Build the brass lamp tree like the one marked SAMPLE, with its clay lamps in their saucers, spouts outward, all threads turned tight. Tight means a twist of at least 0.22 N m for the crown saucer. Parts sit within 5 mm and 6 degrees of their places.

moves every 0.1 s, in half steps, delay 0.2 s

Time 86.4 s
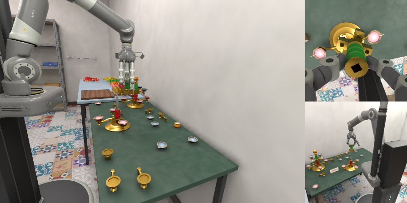C516 R457527472501600497510497401025t500474675i530607671m500523678r470598675e374422432

R457508514499508502500
R479506507
R494500504
R500496500
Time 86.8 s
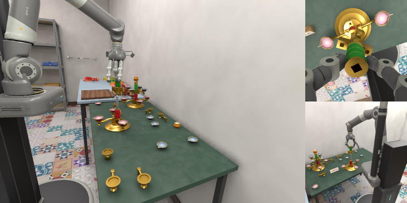C516 R443528476500600497501497400025t500474675i530607671m500523678r470598675e368420428

hold
hold
R500500500500504500500
R500502500499506502500
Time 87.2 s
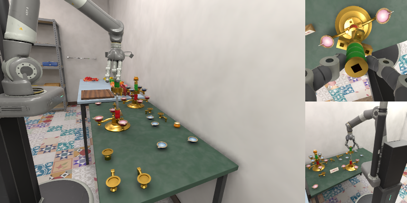C516 R442528477500600496500496400025t500474675i530607671m500523678r470598675e367420428

R500502500497506501500
R500502500498506499500
R499504502500504500500
R498506499
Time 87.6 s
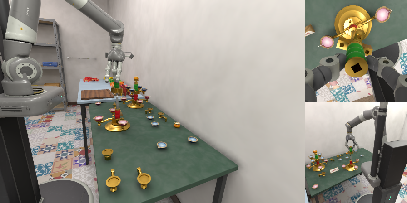C516 R443529477499600495497495400025t500474675i530607671m500523678r470598675e368420429

R500506500
R500506500
R500508500
R498508499
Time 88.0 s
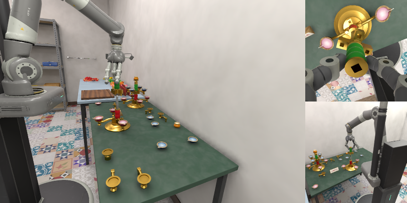C516 R442531477499600495495495400025t500474675i530607671m500523678r470598675e369420430

R498506499
R500506500
R501508498
R501508498
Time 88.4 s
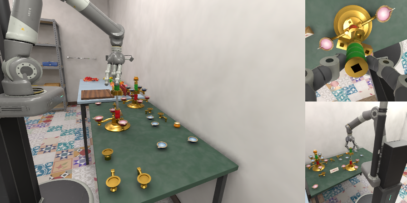C516 R442533477499600495495495400025t500474675i530607671m500523678r470598675e369420430

R500506500
R500506500
R498506499
R498506499
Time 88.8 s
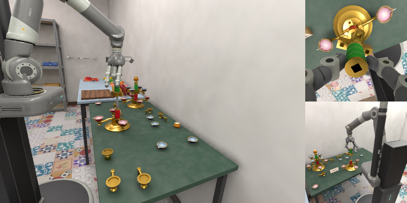C516 R443535477499600495495495400025t500474675i530607671m500523678r470598675e370421431

hold
hold
R500496500
hold
